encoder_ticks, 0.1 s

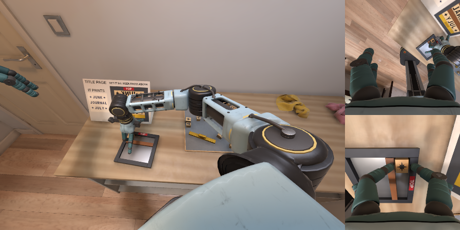R joints 67 24 -83 81 70 -85 102, 503 -81 35, 0 0 -100, 70 -71 0, 32, tips 19 -24 131, 19 24 131, -19 94 114, -19 -94 114. L joints 129 18 -122 56 -51 97 -60, 564 170 381, 0 0 -100, 0 -100 0, 112, tips 19 66 131, 19 -66 131, -19 -66 131, -19 66 131. Torso joints 704. Base. Head -36 50. Camera 117 -45 600, 52 -38 -77, -59 -81 0
2815,2316,1106,2968,2845,1085,3210,32,19,-24,131,19,24,131,-19,94,114,-19,-94,114,3510,2254,659,2681,1473,3154,1360,112,19,66,131,19,-66,131,-19,-66,131,-19,66,131,704,0,0,2048,1638,2617

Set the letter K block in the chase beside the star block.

2831,2348,1118,3016,2855,1059,3207,32,19,-24,131,19,24,131,-19,94,113,-19,-94,113,3511,2254,659,2681,1473,3154,1361,112,19,66,131,19,-66,131,-19,-66,131,-19,66,131,704,0,0,2048,1638,2617
